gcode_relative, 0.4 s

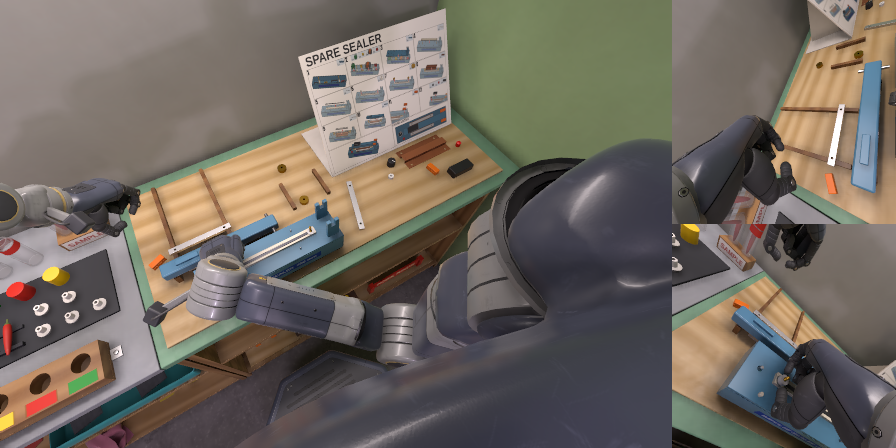R 407 40 72, 3 -7 -100, 100 1 3, 12, tips 17 28 106, 18 66 108, 6 43 73, -10 42 63, -22 40 56. L 583 171 136, 0 0 -100, -71 71 0, 8, tips 17 -30 106, 18 -63 107, 7 -43 74, -10 -40 66, -21 -39 59. Base. Head -30 60. Camera 91 -32 683, 43 -25 -87, -50 -87 0

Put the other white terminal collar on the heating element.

T1 G91 G1 X5.3 Y-8.1 Z25.7 A0.0 B0.0 C0.7 S12.3
T1 M100 (middle) 0.0 0.0 1.0
T1 M100 (ring) 0.0 -0.1 1.5
T1 M100 (little) 0.0 -0.3 0.9
